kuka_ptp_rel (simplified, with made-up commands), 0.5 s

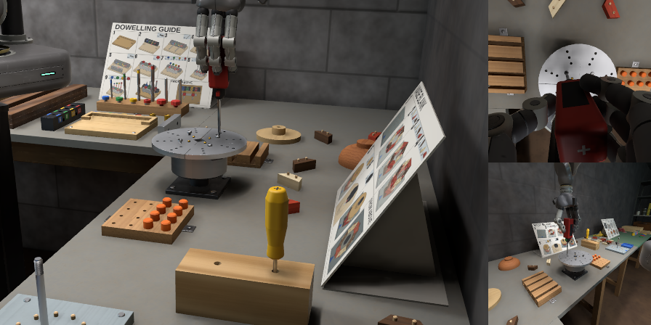R joints -68 22 -33 104 -8 67 77, 460 322 281, 4 -5 -100, 43 -90 6, 37, tips 0 -26 174, 30 20 176, 0 34 179, -30 22 177. Torso joints 785. Camera 1241 -630 478, -57 76 -33, 80 61 3

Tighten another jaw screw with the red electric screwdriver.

PTP_REL {A1 0.01, A2 -1.76, A3 0.61, A4 -0.41, A5 -2.31, A6 1.54, A7 -3.95}
GRIP(21.7)
